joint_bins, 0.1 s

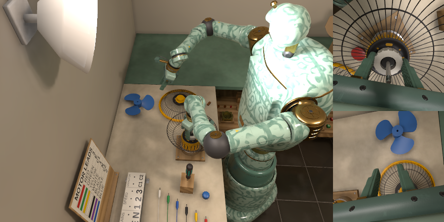R joints 75 56 -79 113 -151 92 34, 511 -267 1011, 42 -3 -91, -6 -100 0, 36. L joints 89 13 -108 101 -124 88 14, 385 14 935, 0 2 -100, 77 64 1, 54. Torso joints 391. Base. Camera 553 761 1964, -4 -66 -75, -100 8 -2

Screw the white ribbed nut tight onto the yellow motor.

128 128 128 128 128 128 128 84 132 126 123 128 134 122 89 118 128 128 128 128
